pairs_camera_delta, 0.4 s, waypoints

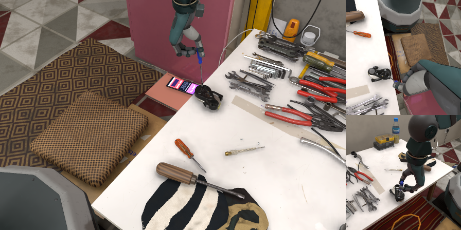R 74 -179 863, 65 46 60, -76 39 52, 0, tips 29 42 123, 18 60 107, 4 48 120. Camera 1086, 0 -64 -76

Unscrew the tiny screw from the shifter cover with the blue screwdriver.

position x=-2 y=+1 z=+3 rotation rx=-3.6 ry=-13.9 rz=-11.5 thumb thumb_x=-5 thumb_y=+3 thumb_z=+0 index index_x=+0 index_y=+0 index_z=+0 middle middle_x=+0 middle_y=-1 middle_z=-1
